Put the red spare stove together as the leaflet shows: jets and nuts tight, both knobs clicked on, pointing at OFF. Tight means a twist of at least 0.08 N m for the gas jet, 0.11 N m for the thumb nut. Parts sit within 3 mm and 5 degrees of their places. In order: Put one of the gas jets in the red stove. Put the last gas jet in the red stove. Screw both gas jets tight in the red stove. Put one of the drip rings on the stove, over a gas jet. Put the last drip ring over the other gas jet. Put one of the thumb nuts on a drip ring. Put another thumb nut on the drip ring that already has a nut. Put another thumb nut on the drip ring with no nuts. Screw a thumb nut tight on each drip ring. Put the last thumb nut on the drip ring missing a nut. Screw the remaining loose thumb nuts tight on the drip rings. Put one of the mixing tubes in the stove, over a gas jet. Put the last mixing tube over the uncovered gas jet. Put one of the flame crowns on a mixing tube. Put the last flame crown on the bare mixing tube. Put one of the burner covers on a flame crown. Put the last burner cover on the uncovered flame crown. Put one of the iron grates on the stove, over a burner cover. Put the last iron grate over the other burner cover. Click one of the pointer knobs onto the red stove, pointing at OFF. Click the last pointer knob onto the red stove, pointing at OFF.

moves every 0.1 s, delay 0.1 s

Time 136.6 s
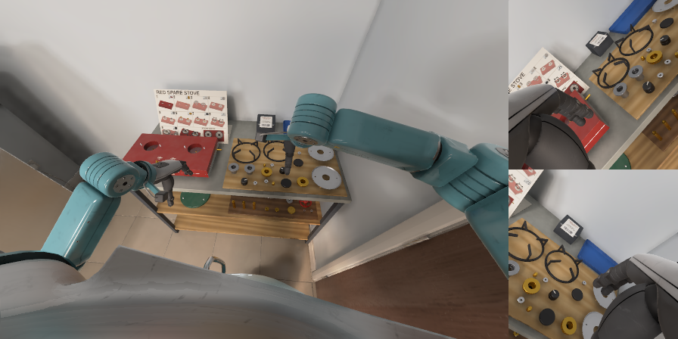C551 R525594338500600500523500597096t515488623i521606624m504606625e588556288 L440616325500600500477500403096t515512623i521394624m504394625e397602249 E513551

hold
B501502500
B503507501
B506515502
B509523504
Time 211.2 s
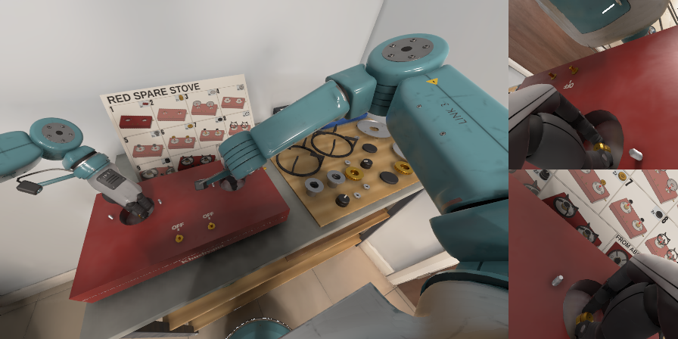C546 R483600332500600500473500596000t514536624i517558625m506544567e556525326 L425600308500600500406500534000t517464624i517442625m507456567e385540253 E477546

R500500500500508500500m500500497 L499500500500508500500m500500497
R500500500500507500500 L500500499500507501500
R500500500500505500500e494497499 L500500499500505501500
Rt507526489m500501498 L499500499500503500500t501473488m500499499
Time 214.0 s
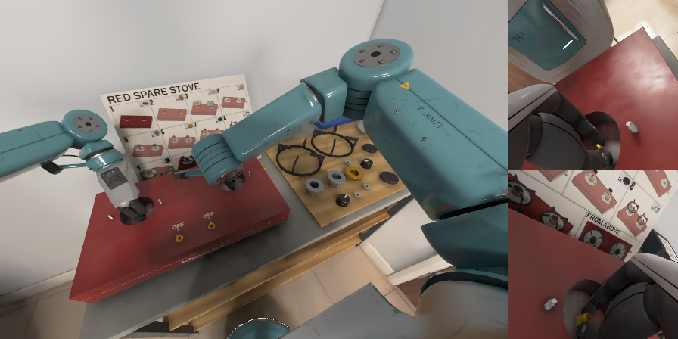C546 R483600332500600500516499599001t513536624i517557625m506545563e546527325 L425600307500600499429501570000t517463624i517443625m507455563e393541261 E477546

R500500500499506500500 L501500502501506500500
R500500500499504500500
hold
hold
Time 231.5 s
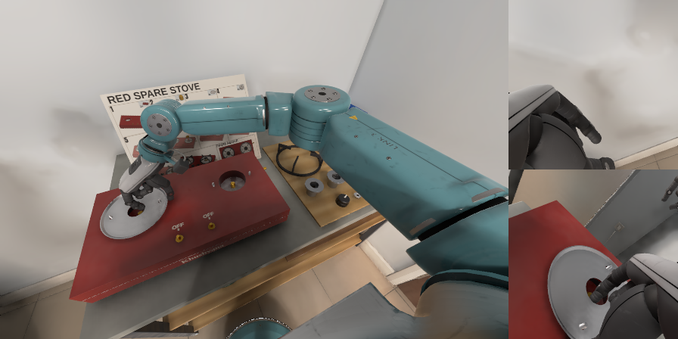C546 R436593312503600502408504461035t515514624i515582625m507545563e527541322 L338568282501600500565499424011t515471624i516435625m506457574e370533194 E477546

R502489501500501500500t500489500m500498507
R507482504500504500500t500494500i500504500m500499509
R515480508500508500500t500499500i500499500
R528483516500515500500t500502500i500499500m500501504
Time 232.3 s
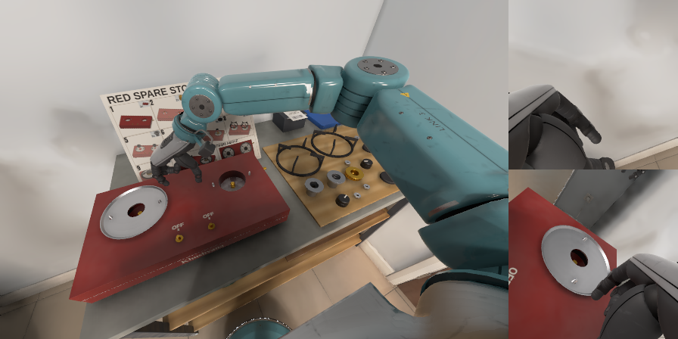C546 R456584323504600501400504496045t515506624i515587625m507543574e546532326 L338568282501600500565499424011t515471624i516435625m506457574e370533194 E477546

R553499530499529499500e552490496
R554501530499529499500e549494493
R553501530500529499500e547495490
R553502530500528499500
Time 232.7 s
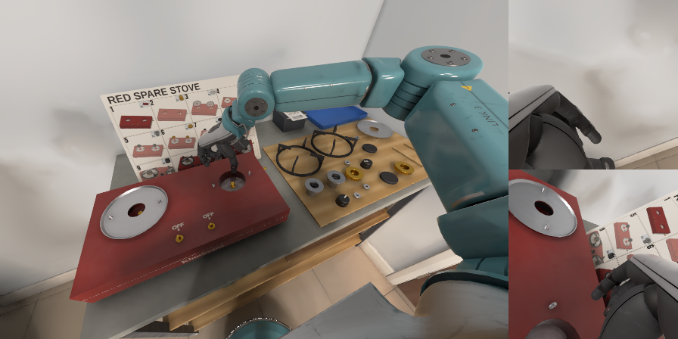C546 R478584336504600498407504537044t515506624i515587625m507543574e569528325 L338569283501600500565499424011t515471624i516435625m506457574e370533194 E477546

R553502530500528499500
R553503530500529499500
R553503530500529499500
R553503530500529499500e531502485
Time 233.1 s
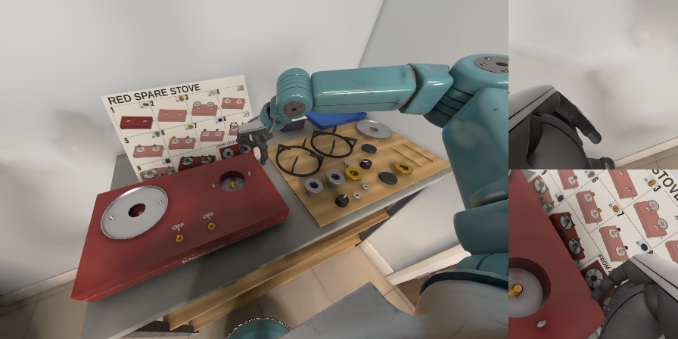C546 R500585349503600497431504572044t515506624i515587625m507543574e586530320 L338569283501600500565499424011t515471624i516435625m506457574e370533194 E477546

R553504530500528500500e527502485
R553504530500528500500
R554504530499529499500
R554504530499529499500
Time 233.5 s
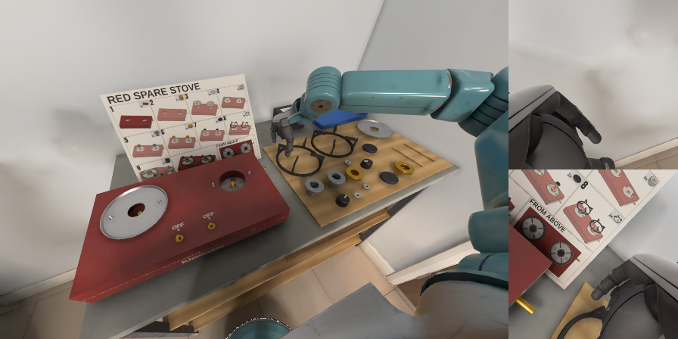C546 R523586361501600495465505594044t515506624i515587625m507543574e598531313 L338568283501600500565500424011t515471624i516435625m506457574e370533194 E477546

R553505530500529499500
R553505530500529499500e509502493
R553505530500528499500e506500495
R553504530500528499500e504502497
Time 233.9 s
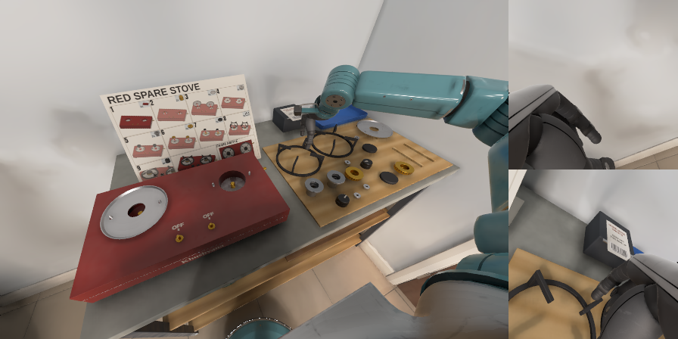C546 R545588373499600494507506600044t515506624i515587625m507543574e604534309 L338569283501600500565499424011t515471624i516435625m506457574e370533194 E477546

R553506530500529499500e500502500
R553505530500529499500
R553505530501528500500
R553506530501528500500
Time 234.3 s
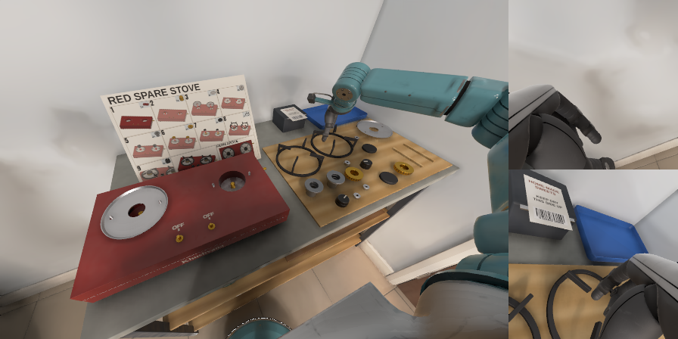C546 R568590386497600494547507588044t515506624i515587625m507543574e604534309 L338569283501600500565499424011t515471624i516435625m506457574e370533194 E477546

R551506530500528499500
R541505524500523499500
R530504517501516499500e485500511
R515502509501508500500
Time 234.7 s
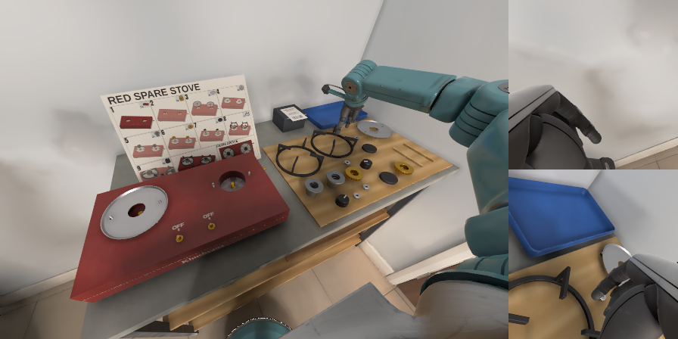C546 R587593397495600495575507565044t515506624i515587625m507543574e599536314 L338569283501600500565499424011t515471624i516435625m506457574e370533194 E477546

R505500504
hold
R499500500500500499500
hold
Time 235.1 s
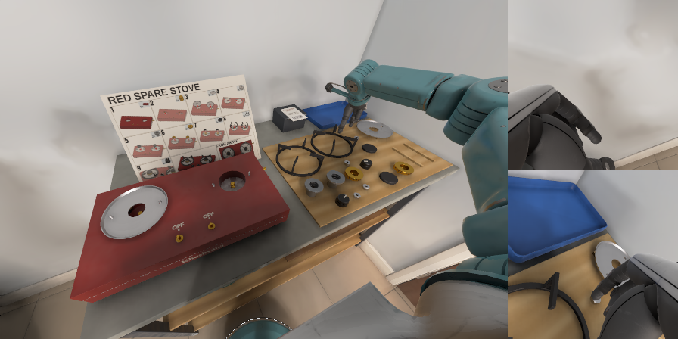C546 R590593399495600496578507562044t515506624i515587625m507543574e596536315 L338569283501600500565499424011t515471624i516435625m506457574e370533194 E477546

hold
B500497500
B500486500
B500471500
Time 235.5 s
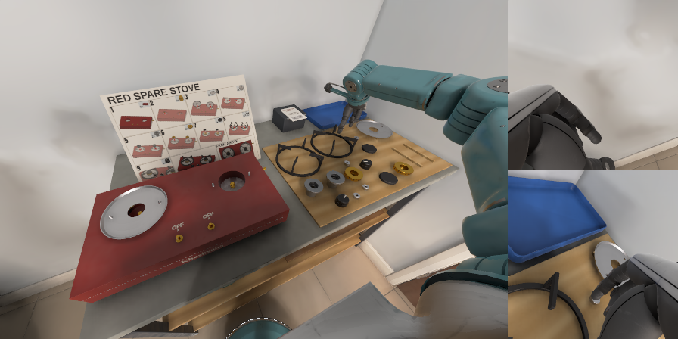C546 R590593399495600496578506562044t515506624i515587625m507543574e596536315 L338569283501600500565499424011t515471624i516435625m506457574e370533194 E477546

B500457500
L503498501500500501500 B500447499
B500443499
B500444500
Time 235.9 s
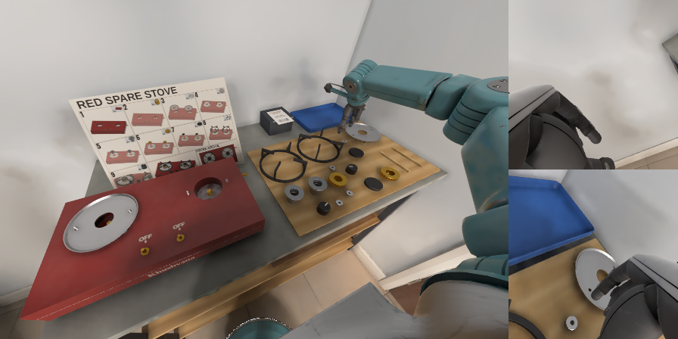C546 R590593398495600496578506562044t515506624i515587625m507543574e593536314 L338569283500600500565500424011t515471624i516435625m506457574e367533193 E477546

B500450500
B500461500
B500474500
B500489500
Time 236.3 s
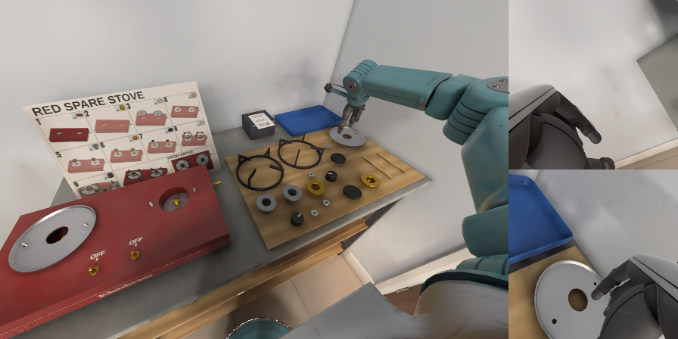C546 R590593398495600496578506562044t515506624i515587625m507543574e594536314 L338568282500600500565500424011t515471624i516435625m506457574e368533193 E477546

hold
hold
hold
hold
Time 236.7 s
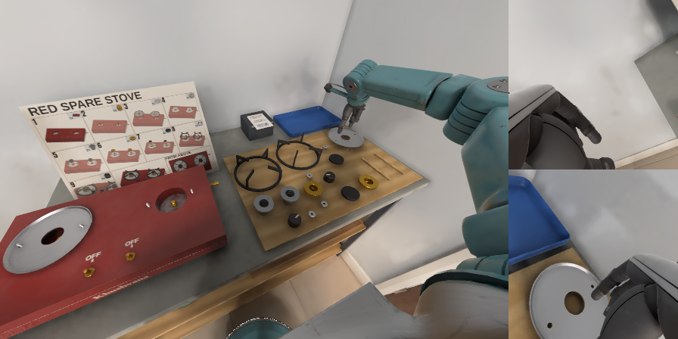C546 R590593398495600496578506562044t515506624i515587625m507543574e597536315 L338569283500600500565500424011t515471624i516435625m506457574e370533194 E477546

hold
hold
R500510501
R500520501
